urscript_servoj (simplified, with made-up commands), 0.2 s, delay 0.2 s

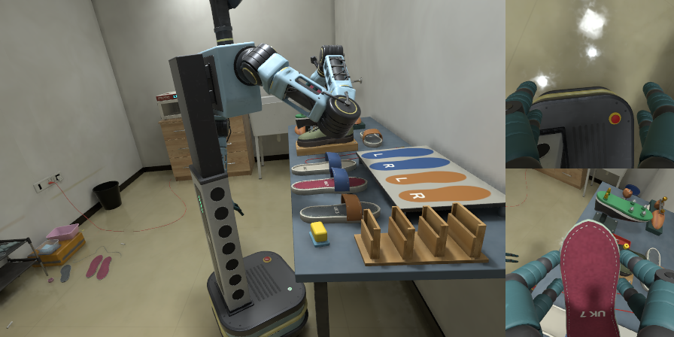R joints 31 45 -28 134 78 -72 65, 404 -45 1125, 25 74 -62, 97 -15 21, 59, tips 19 -37 131, 19 38 131, -19 38 131, -19 -38 131. L joints -2 16 -113 36 -17 -40 -55, 14 275 496, 16 24 -96, 99 -7 14, 112, tips 19 66 131, 19 -66 131, -19 -66 131, -19 66 131. Torso joints 778. Base. Camera -301 -1016 1281, 33 87 -37, 91 -40 -14
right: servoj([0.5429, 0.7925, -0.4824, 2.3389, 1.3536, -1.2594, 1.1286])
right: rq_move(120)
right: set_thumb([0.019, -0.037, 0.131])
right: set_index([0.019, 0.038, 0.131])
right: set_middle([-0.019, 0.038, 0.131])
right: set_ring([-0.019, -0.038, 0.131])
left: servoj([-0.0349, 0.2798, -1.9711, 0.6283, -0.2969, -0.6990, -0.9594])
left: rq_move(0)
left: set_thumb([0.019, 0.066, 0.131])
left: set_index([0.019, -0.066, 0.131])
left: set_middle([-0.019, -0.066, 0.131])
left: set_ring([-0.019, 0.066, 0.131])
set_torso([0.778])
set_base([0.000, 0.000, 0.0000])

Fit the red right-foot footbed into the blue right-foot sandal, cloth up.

right: servoj([0.6945, 0.6098, -0.8507, 2.3684, 1.2716, -1.4789, 1.0055])
right: rq_move(154)
right: set_thumb([0.018, -0.022, 0.128])
right: set_index([0.019, 0.012, 0.125])
right: set_middle([-0.019, 0.012, 0.125])
right: set_ring([-0.019, -0.012, 0.126])
set_base([0.000, 0.000, 0.0001])
